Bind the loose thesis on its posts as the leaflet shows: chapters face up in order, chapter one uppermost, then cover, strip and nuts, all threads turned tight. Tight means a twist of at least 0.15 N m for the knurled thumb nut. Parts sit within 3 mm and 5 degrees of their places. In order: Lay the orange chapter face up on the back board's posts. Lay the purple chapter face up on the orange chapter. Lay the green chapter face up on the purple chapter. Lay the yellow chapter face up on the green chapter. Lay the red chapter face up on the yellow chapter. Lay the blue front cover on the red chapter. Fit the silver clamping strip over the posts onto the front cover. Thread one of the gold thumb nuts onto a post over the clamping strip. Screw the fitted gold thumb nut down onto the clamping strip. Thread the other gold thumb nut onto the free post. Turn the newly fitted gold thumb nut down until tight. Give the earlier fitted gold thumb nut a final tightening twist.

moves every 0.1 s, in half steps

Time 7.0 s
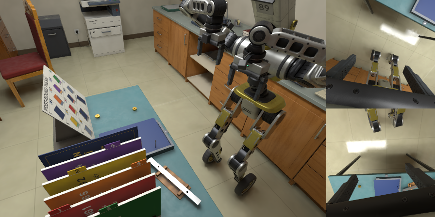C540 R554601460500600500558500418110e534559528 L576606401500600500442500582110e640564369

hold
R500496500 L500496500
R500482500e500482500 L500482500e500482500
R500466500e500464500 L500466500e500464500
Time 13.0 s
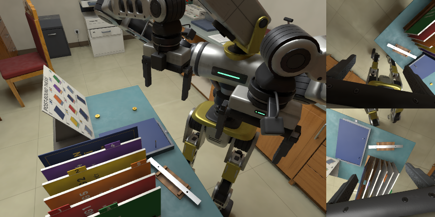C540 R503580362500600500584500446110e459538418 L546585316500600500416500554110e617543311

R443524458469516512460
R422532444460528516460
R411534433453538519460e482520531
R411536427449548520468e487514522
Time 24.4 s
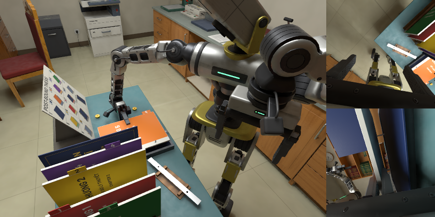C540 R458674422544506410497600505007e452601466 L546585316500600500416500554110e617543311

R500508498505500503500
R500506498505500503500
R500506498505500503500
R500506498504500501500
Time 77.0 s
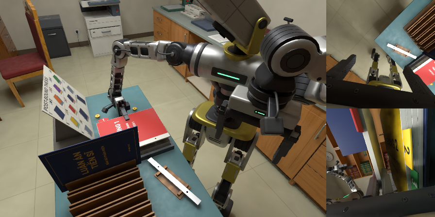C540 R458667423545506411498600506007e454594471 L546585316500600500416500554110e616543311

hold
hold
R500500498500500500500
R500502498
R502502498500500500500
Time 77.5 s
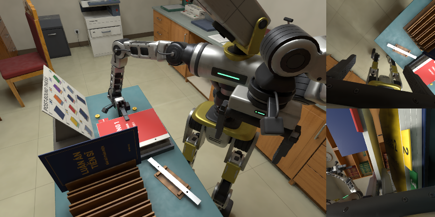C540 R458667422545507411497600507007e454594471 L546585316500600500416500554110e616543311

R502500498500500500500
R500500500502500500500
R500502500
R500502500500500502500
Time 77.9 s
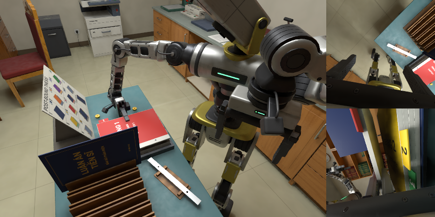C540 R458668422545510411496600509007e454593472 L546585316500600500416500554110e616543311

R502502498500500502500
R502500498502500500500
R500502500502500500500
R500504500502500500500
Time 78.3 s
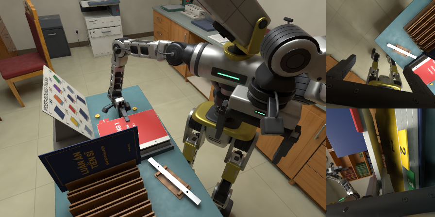C540 R458669422545513411494599511007e454592472 L546585316500600500416500554110e616543311

R500504498502500500500
R500500498502500500500
hold
R500498500
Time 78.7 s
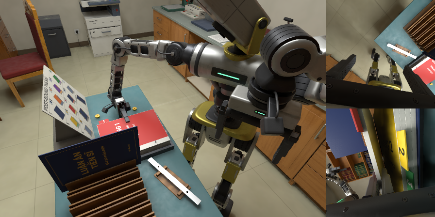C540 R458669422545515412494599514007e454592472 L546585316500600500416500554110e616543311

hold
R502500500500500500523
hold
R500498500
hold
R498500502502500500500
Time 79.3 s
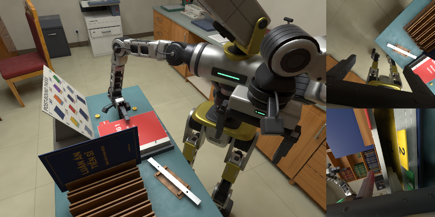C540 R458669422545515412494599514030e454592472 L546585316500600500416500554110e616543311

R493500515513500507500
R483500533528500514500
R473500552535500517500
R467496563534498515500
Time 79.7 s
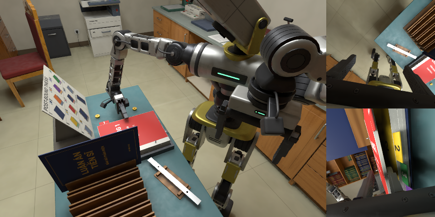C540 R455669428542533416486594530030e455583475 L546585316500600500416500554110e616543311

R467484551525494509500
R471466523512490502500
R479438473495482495500
R485416430484474489500
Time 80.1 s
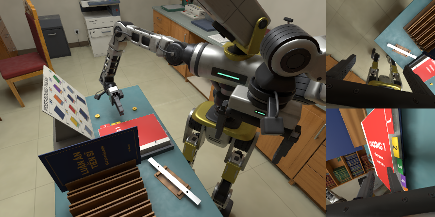C540 R449662432548541423481591537030e456575476 L546585316500600500416500554110e616543311

R488408408481472484500
R489410402479474484500
R489412400480476486500
R490412398482478488500
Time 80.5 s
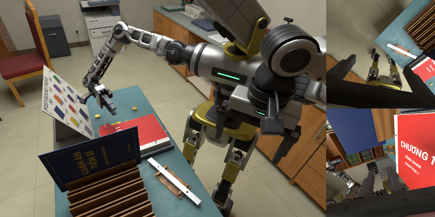C540 R446642412566525429485597520030e455578475 L546585316500600500416500554110e616543311

R492414396484480489500
R492416396487482491500
R492418396493484495500
R492420396499486496500
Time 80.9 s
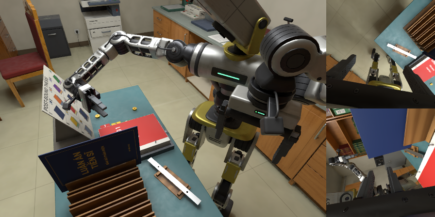C540 R445624390577514438489599509030e451588468 L546585316500600500416500554110e616543311

R495424395506488501500e476536436
R497428393513490507500e471522419
R499434394524492515500
R502444400536494524500
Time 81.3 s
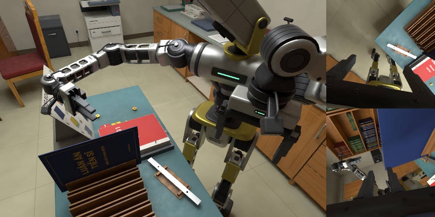C540 R444608367581524447483597518030e445594451 L546585316500600500416500554110e616543311

R502458419545500531500
R504472438548504536500
R505486456549508538500
R502494468547512540500
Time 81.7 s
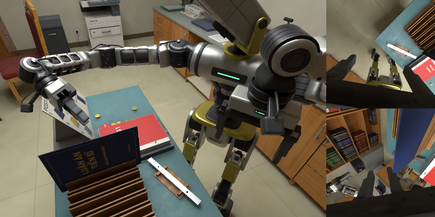C540 R445601352570560461461577550030e443587433 L546585316500600500416500554110e616543311

R500500478545514542500
R501502486545516542500
R502504492542520543500
R501506496538522546500
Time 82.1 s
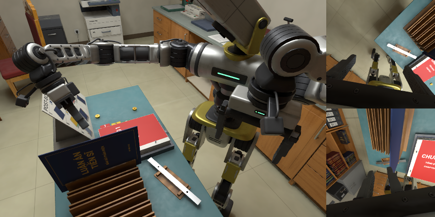C540 R445602349542588479450542576030e443579424 L546585316500600500416500554110e616543311

R500508500536522546500
R499508504532520543500
R499506504523518537500e507466483
R499504504517514528500
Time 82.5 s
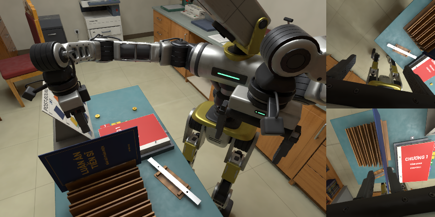C540 R445603349510599497455507589030e445572419 L546585316500600500416500554110e616543311

R499502504509508516500
hold
hold
hold
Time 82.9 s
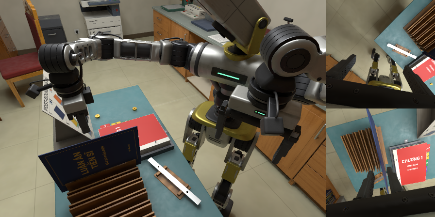C540 R444603350503600501458500591030e445571418 L546585316500600500416500554110e616543311

hold
hold
R500502500
hold
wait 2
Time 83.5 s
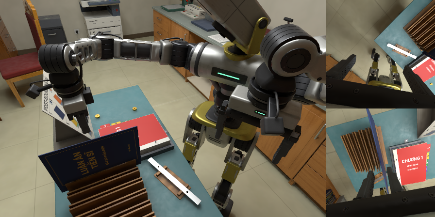C540 R445604350503600501458500591030e445571418 L546585316500600500416500554110e617543311

R500534500e497506504
R500568500
R500586500
R500586500
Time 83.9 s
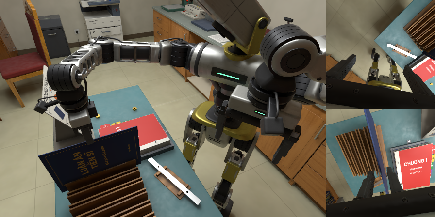C540 R444618350503600501458500591030e444575420 L546585316500600500416500554110e617543311

R500578500
R500562500
R500536500
hold
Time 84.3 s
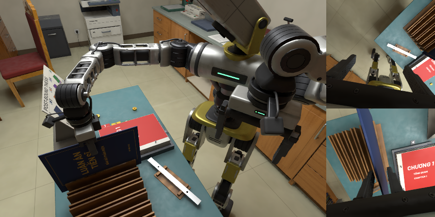C540 R444629350503600501458500591030e444580421 L546585316500600500416500554110e617543311

hold
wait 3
R500498500
hold
hold
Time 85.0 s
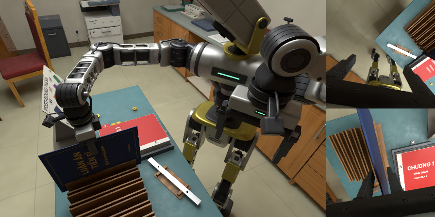C540 R444629350503600501458501591030e444580421 L546585316500600500416500554110e617543311

hold
R500500500500500500470
hold
hold
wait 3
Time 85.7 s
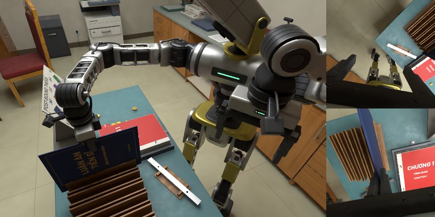C540 R444629350503600501458501591002e444580421 L546585316500600500416500554110e616543311

R500482500
R500450500
R500422500
R500412502498498498500
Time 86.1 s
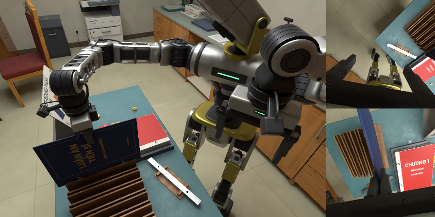C540 R444617350503600501458501591003e444577420 L546585316500600500416500554110e616543311

R500426510490494488500
R499456526477486473500
R496486542467480463500
R496506548461478460500
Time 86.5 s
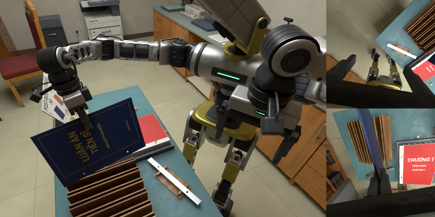C540 R444609356525595484450527582003e443577430 L546585316500600500416500554110e617543311

R498518549459480461500
R500524551457482461500
R501530557457484461500
R502536564457486461500
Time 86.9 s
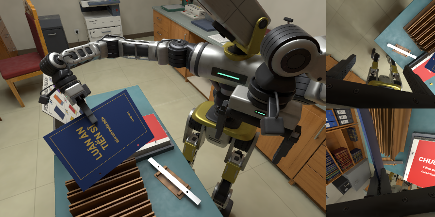C540 R444615368554574461454565561003e445584451 L546585316500600500416500554110e617543311

R504544570456488463500
R509552577456492463500
R513558586458498465500
R514562595458504467500
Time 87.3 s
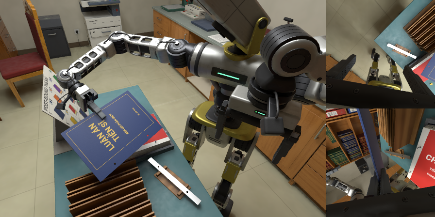C540 R446627385572541444474591534003e451585468 L546585316500600500416500554110e617543311

R517562599456512473500
R519560600455518479500
R521558600458524484500
R524562596464528487500
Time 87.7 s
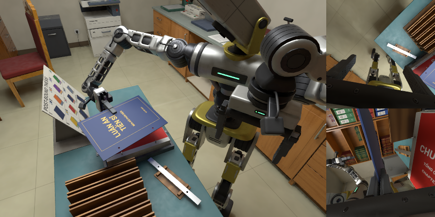C540 R450641407565510425492599506003e455582475 L546585316500600500416500554110e617543311

R525570587473530491500
R531582571487530493500
R531582551501526496500
R528572532511518496500
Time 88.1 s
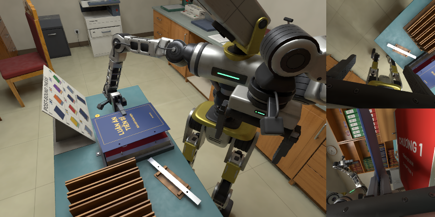C540 R457658421548502412497600501003e454588473 L546585316500600500416500554110e617543311

R521550518511510498500
R509522506506504499500
R502504500
hold
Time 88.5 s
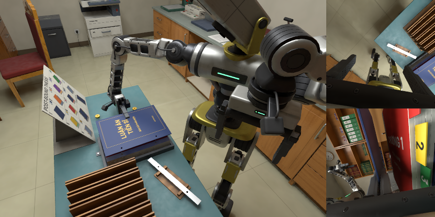C540 R458662423545506411497600505003e454590472 L546585316500600500416500554110e617543311

R500498500498500500500
hold
hold
R500502498502500500500
R498508498504500501500
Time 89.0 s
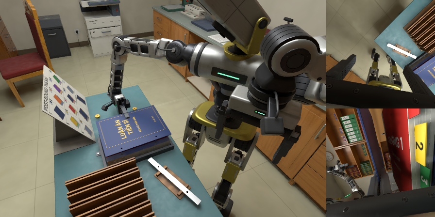C540 R458663423545507411497600506003e454590472 L546585316500600500416500554110e617543311

R496510497504500503500
R498512498504500503500
R500510500
R500506500
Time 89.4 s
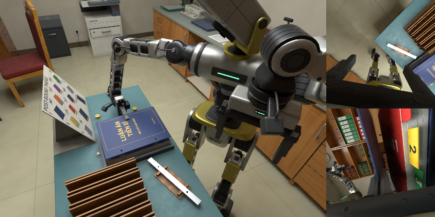C540 R458665422545510411495600509003e453590472 L546585316500600500416500554110e616543311

R500504500
hold
hold
hold
R500500500500502500500
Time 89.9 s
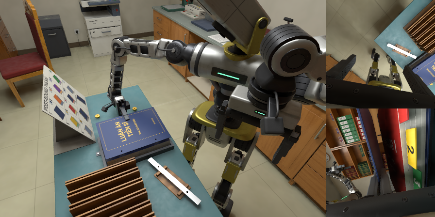C540 R458666422545510411495600509003e453591471 L546585316500600500416500554110e616543311

hold
R500502500502500500500
R500504498504500501500
hold
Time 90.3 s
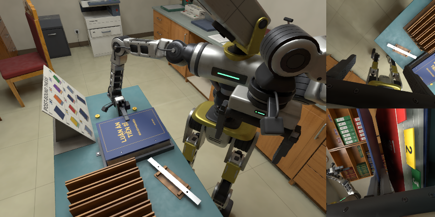C540 R458667422544512411495599511003e453590472 L546585316500600500416500554110e616543311

R500502500502500502500
R500502500
R500502498502500500500
R500504498502500500500
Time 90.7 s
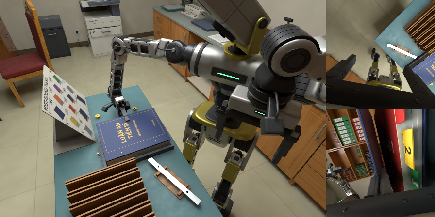C540 R458667422544515411494599513003e454590472 L546585316500600500416500554110e617543311

R500502500502500500500
hold
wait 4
R500500498
R502500498
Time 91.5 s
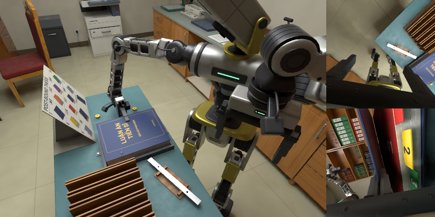C540 R458668422544516411493599514003e454590472 L546585316500600500416500554110e617543311

hold
R502498502
hold
R500500502
R500500502
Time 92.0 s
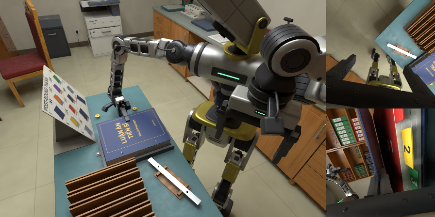C540 R458668422544515411493599514003e454590472 L546585316500600500416500554110e617543311

R498500502
hold
R498498500
hold
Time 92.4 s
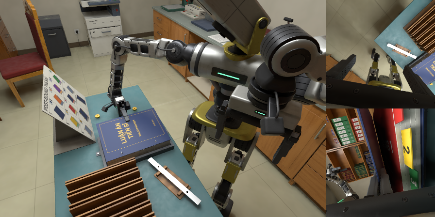C540 R458668422544515412494599514003e454590472 L546585316500600500416500554110e617543311

hold
R500500500
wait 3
R500490502493500496500
R500482502487500493500
